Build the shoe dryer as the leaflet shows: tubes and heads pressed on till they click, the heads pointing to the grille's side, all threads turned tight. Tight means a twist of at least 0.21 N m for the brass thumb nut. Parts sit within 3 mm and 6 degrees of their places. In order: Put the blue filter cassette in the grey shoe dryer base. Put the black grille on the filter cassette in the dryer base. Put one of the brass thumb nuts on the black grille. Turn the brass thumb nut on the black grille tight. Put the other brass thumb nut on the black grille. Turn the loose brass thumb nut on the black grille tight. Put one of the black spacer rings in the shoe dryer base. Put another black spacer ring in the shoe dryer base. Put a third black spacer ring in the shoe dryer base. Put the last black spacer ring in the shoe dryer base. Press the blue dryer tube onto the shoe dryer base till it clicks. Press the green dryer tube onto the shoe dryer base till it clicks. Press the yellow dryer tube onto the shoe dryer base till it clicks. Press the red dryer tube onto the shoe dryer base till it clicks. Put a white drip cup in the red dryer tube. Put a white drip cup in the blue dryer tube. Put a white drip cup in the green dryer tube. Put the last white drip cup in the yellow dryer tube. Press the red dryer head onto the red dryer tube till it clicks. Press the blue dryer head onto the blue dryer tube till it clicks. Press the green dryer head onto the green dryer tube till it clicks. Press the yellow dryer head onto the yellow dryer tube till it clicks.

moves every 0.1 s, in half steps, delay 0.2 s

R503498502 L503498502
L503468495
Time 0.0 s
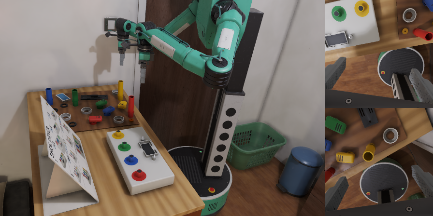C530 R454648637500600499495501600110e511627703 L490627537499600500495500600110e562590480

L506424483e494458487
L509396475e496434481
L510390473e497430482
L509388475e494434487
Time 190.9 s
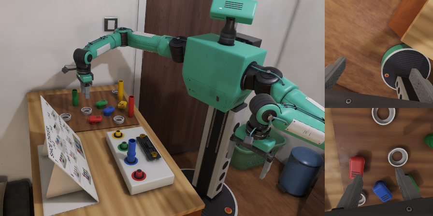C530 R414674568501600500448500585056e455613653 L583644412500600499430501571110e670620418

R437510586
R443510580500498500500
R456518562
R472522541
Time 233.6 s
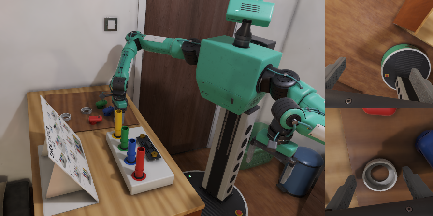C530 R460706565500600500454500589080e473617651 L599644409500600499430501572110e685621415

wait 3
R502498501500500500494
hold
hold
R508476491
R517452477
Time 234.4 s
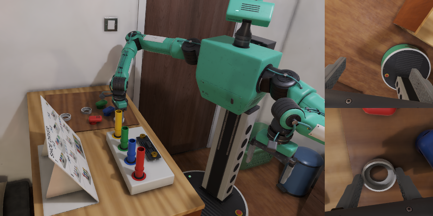C530 R460706565500600500454500589057e473617651 L599644409500600499430501572110e685621415

R528442456
R540444436500502500500
R544446426e466518441
R543448423e464516430
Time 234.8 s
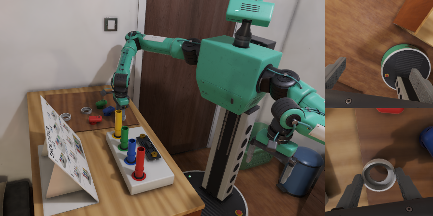C530 R463698560500600500454500589057e471618649 L599644409500600499430501572110e685621415

R543446421499502502500e463514420
R541446420
R538446420
R538448417500500500500
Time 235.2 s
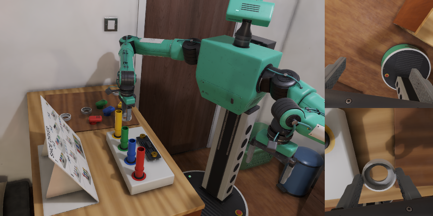C530 R473686542500600500456500590057e464621635 L599644409500600499430501572110e685620415

R536452416
R535454414500502500500
R533456414
R531456413e490490392
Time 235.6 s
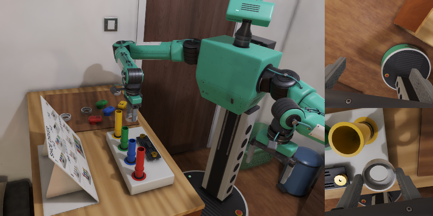C530 R481675524500600500456500590057e457624614 L599644409500600499430501572110e685620415

R527454411
R526456410499502502500
R523464406
R523474403
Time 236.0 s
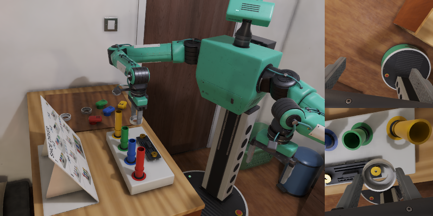C530 R488665504500600500457500590057e455622590 L599644409500600499430501572110e685620415

R521478402
R518478403498502499500
R515476401e530480403
R512478401499502502500e534478408
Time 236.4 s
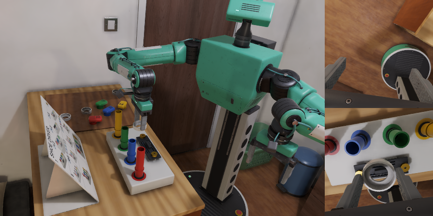C530 R492659482500600501458499591057e458620567 L599644409500600499430501572110e685620415

R508484404e539482411
R507492410e542488418
R504502427e535494440
R501508449497502501500
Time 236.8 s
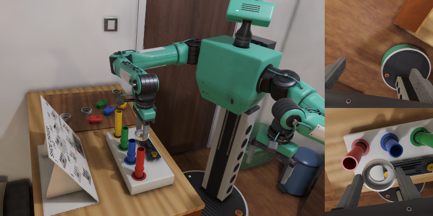C530 R495655460500600501459499591057e465616546 L599644409500600499430501572110e685620415

R499508476
hold
hold
hold
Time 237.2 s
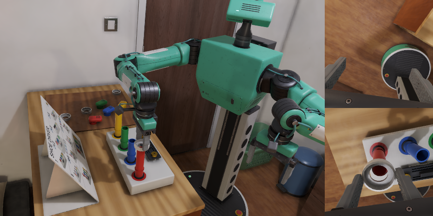C530 R496656448500600500460500592057e471615537 L599644409500600499430500572110e685620415

hold
hold
hold
R498498503
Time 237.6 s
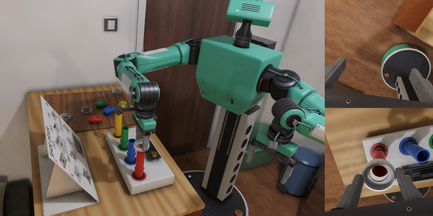C530 R496656448500600500460500592057e471615537 L599644409500600499430500572110e685620415

hold
R500498504
hold
hold
R499502506
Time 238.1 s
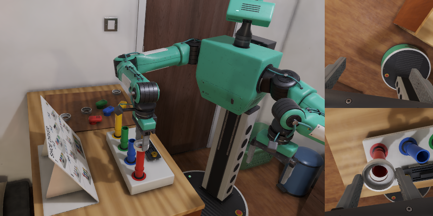C530 R496656448500600500460500592057e471615537 L599644409500600499430500572110e685620415

R500508507
R500512507
R500512504
R501512503
R501512503
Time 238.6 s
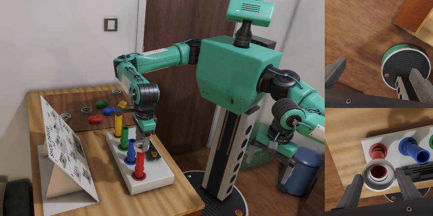C530 R496658449500600500460500592057e471616538 L599644409500600499430500572110e685620415

hold
hold
hold
R501540503
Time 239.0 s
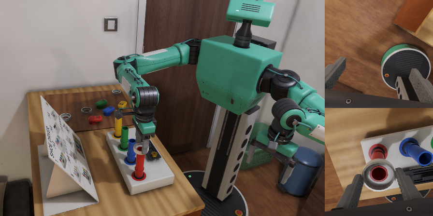C530 R496661449500600500460500592057e471618538 L599644409500600499430500572110e685620415

R501582503
R501600503
R501590503e508542503
R502558504e506526501
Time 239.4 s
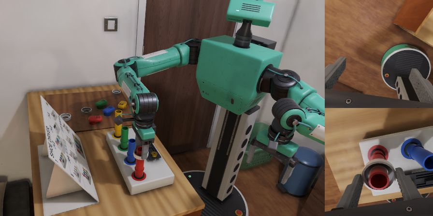C530 R496670449500600500460500592057e471623538 L599644409500600499430500572110e685620415

R501522503e504508498
R501504503e502500497
Re501500498
hold
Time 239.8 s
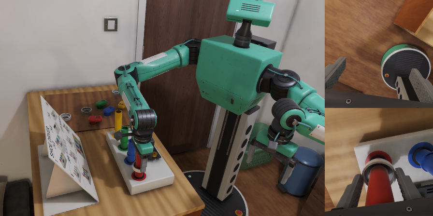C530 R496683449500600500460500592057e472629539 L599644409500600499430500572110e685620415

hold
R500498504500500500515
hold
hold
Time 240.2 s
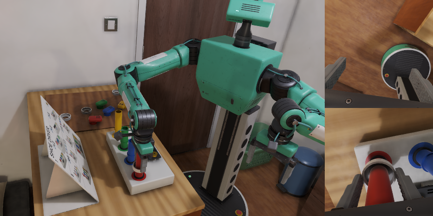C530 R496683449500600500460500592057e472629539 L599644409500600499430500572110e685621415

hold
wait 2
R499468502
R498436503
R497412505
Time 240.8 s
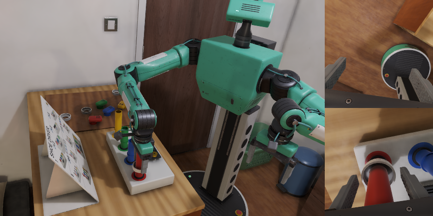C530 R496683449500600500460500592072e472629539 L599644409500600499430500572110e685621415

R496404507
R488416516
R479438527500498500508
R460466546e475480536
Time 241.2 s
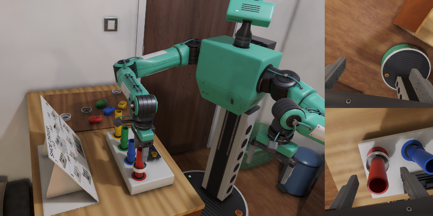C530 R495666449500600500460500592072e471621539 L599644409500600499430500572110e685621415

R442486563
R431502572
R428510577501498498500
R428518577
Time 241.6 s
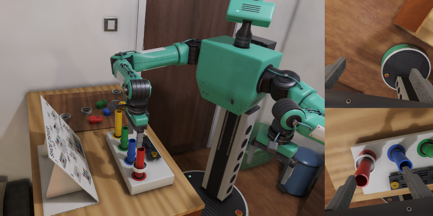C530 R487658458500600500459500591080e465617548 L599644409500600499430500572110e685621415

R429524576500498500500e474506583
R431524577500498500500
R431524577
R428526577500498500500
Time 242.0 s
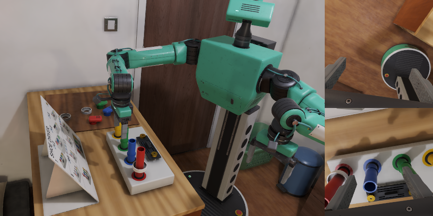C530 R471662474500600500458500591080e458619566 L599644409500600499430500572110e685620415

R429524576500498500500
R428524577
R429524576500498500500
R429524576e499498566
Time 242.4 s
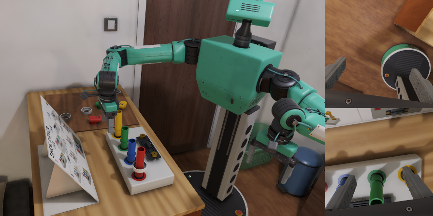C530 R457667489500600500457500590080e455621584 L599644409500600499430500572110e686620415

R429524576e501496559
R430524574500498500500e504502554
R429526576e506504551
R429524576e506502546
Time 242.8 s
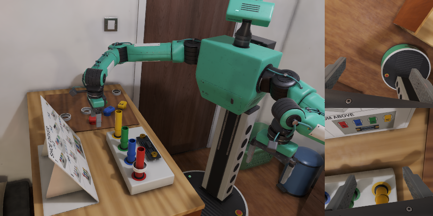C530 R439673507500600499456501590080e455621599 L599644409500600499430501572110e685620415

R431524577500498500500e505498541
R430524574
R430524574
R430524574500498500500
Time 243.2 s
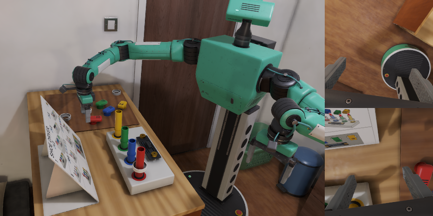C530 R423679523500600500454501589080e456621611 L599644409500600499430501572110e686620415

R429524576
R430524574
R431524572
R432522571500498500500e502500504
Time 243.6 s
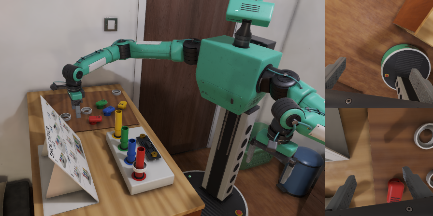C530 R407684540501600500453501588080e458622618 L599644409500600499430501572110e685620415

R437522567e501502498
R449520555e498504492
R466516540
R482508522
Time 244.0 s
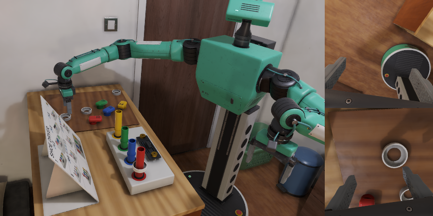C530 R392690556501600499452501588080e459623620 L599644409500600499430501572110e685620415

hold
hold
hold
hold
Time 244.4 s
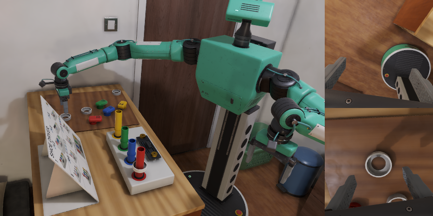C530 R387693561500600500452500588080e459623619 L599644409500600499430501572110e685620415

hold
R503498499
R504496498
hold
R503498499500498500500
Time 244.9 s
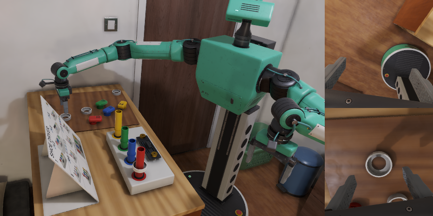C530 R387693561500600500452500588080e458623619 L599644409500600499430501572110e685620415

R502498501
hold
R502518501
R502552504
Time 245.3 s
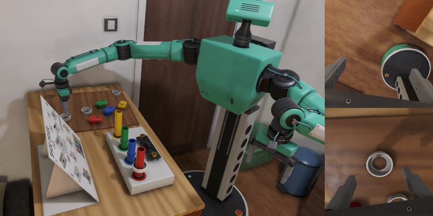C530 R387693561500600500452500587080e458623619 L599644409500600499430501572110e685620415

R502568504
R503556502
R502532501
R502514501
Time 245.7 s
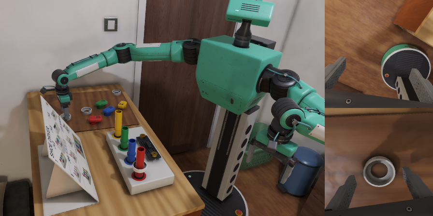C530 R387704561500600500452500588080e459627617 L599644409500600499430501572110e685620415

R502502501
hold
R502498501500500500473
hold
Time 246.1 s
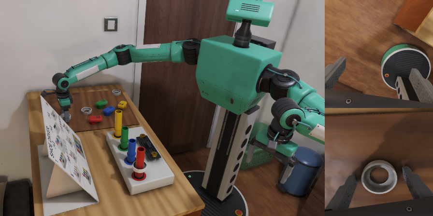C530 R387707561500600500452500587080e459629616 L599644409500600499430501572110e685620415

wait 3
R502498501500500500494
hold
hold
R513476491
R527454479
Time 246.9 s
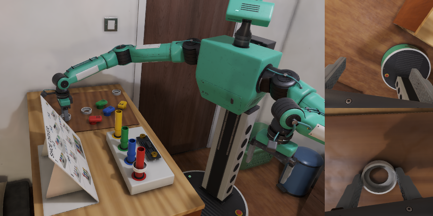C530 R387707561500600500452500587057e459629616 L599644409500600499430501572110e685620415

R548446461
R566452444e499480509
R575456434500500500500
R576458432
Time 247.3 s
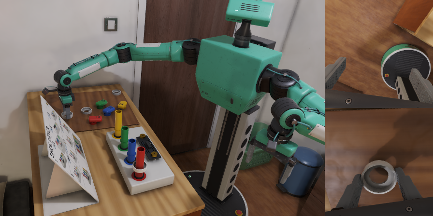C530 R393700556500600500452500587057e459626619 L599644409500600499430501572110e685620415

R577460430500498500500
R577458433
R579458431
R577460433e491492469
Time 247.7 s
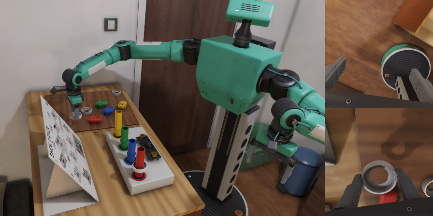C530 R409691541500600500451500587057e459624619 L599644409500600499430501572110e685620415

R576460432e490490463
R576458432500498500500
R577458433
R577460433
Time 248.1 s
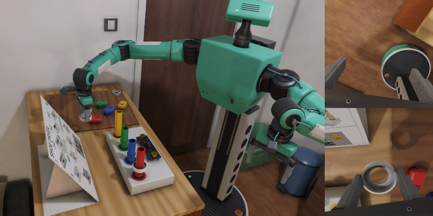C530 R425682526500600500451500587057e457622613 L599644409500600499430501572110e685620415

R576460432
R576458432e493492439
R576458432500498500500e495488433
R576460432e498492428
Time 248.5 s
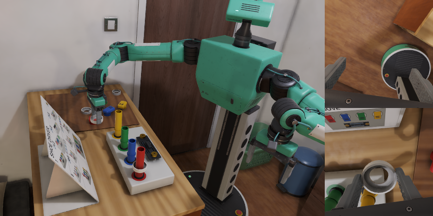C530 R442674510500600500450500587057e455622602 L599644409500600499430501572110e685621415

R576468435e501494427
R577472433
R580482430
R581490428497498501500
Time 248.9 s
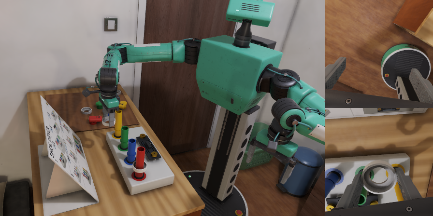C530 R459666495500600500449500586057e455620587 L599644409500600499430501572110e685620415

R579496431
R574498435
R559506447e520500430
R541512464
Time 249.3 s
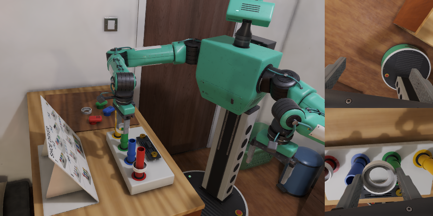C530 R476663479500600500449500586057e457620569 L599644409500600499430501572110e685620415

R522508483
hold
hold
hold
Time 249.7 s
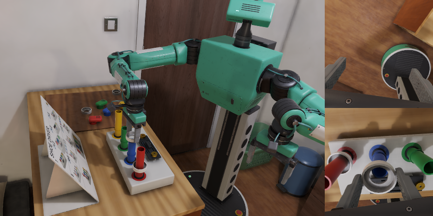C530 R486665470500600500449500586057e460621559 L599644409500600499430500572110e685621415

hold
hold
hold
R500500504
